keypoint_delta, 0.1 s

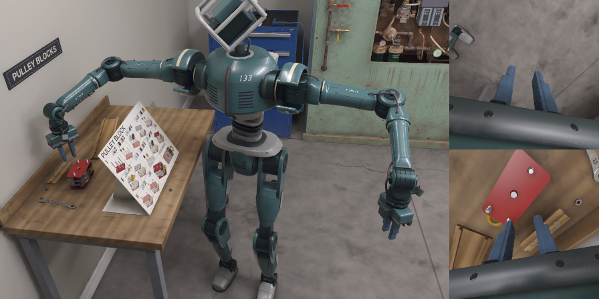R -670 920 1358, 2 100 2, -70 3 -71, 30. L 484 941 911, 0 100 0, 21 0 -98, 26. Base. Camera 1042, -2 56 83, 100 4 0

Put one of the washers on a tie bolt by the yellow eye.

R491500504485500511508500494 L500500500 B500500500
